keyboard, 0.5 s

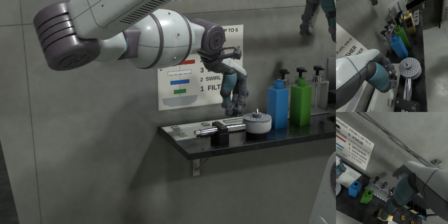R 439 260 1635, 0 100 0, -38 0 92, 119, tips 21 -14 152, 30 130 154, 6 130 155. L 174 456 1537, 0 100 -1, -58 -1 -82, 18, tips 22 -39 152, 34 -78 154, 8 -78 154. Camera 532, -1 29 96, 100 2 0

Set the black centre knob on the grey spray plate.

L> d22 r22 s11 q20 x15
